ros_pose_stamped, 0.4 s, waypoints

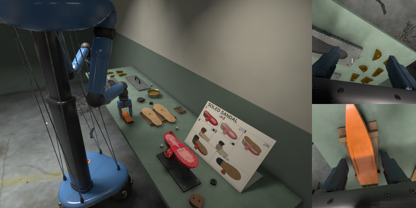R 199 -239 845, -14 -22 -97, 84 -54 0, 66. L 492 343 1007, 28 9 -95, 17 97 14, 94. Base. Camera -746 -951 1641, 77 38 -51, 46 -89 4
right_pose: {position: {x: 0.1995, y: -0.2389, z: 0.8453}, orientation: {x: 0.870, y: 0.475, z: -0.115, w: 0.063}}
right_gripper: {position: 0.0660}
left_pose: {position: {x: 0.4919, y: 0.3426, z: 1.0072}, orientation: {x: 0.097, y: 0.984, z: 0.059, w: 0.138}}
left_gripper: {position: 0.0940}
base: {forward: 0.0000, left: 0.0000, turn_left: 0.000}

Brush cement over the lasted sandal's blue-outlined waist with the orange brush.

right_pose: {position: {x: 0.1997, y: -0.2389, z: 0.8456}, orientation: {x: 0.869, y: 0.476, z: -0.115, w: 0.063}}
right_gripper: {position: 0.0260}
left_pose: {position: {x: 0.4914, y: 0.3422, z: 1.0069}, orientation: {x: 0.097, y: 0.984, z: 0.059, w: 0.138}}
base: {forward: 0.0000, left: 0.0001, turn_left: -0.001}
